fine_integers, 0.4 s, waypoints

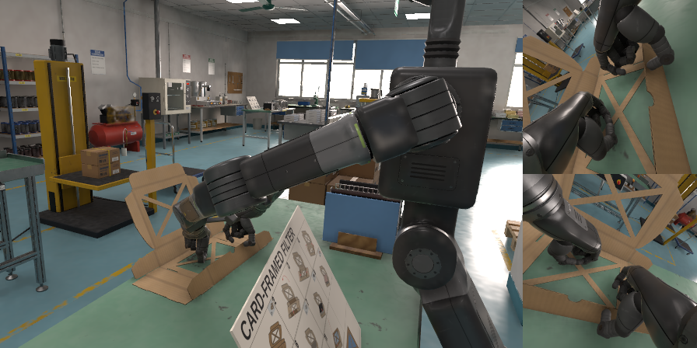R 470 -69 27, -7 13 -99, 96 -28 -10, 27, tips 17 18 106, 16 76 107, 6 44 74, -10 40 66, -22 39 60. L 545 16 -4, 0 -1 -100, -44 90 -1, 0, tips 18 -39 105, 20 -50 106, 7 -45 62, -10 -42 56, -22 -41 51. Base. Camera -7 856 502, 40 -89 -23, -91 -41 4
46999,-6882,2745,-23984,-17934,-342,2743,1694,1764,10626,1613,7630,10726,611,4385,7438,-962,3998,6612,-2155,3899,5984,54517,1641,-406,7082,-30583,183,0,1816,-3931,10506,2002,-4992,10575,672,-4490,6250,-977,-4245,5593,-2179,-4145,5104,0,0,0

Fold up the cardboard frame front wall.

44278,-5834,4521,-22472,-19168,376,2725,1676,1678,10519,1585,7639,10727,612,4336,7427,-1013,3998,6621,-2096,3887,5984,54493,1749,4376,7032,-30546,173,33,2078,-5856,9359,2343,-3310,9474,672,-4490,6450,-978,-4245,5693,-2179,-4145,5203,6,0,0
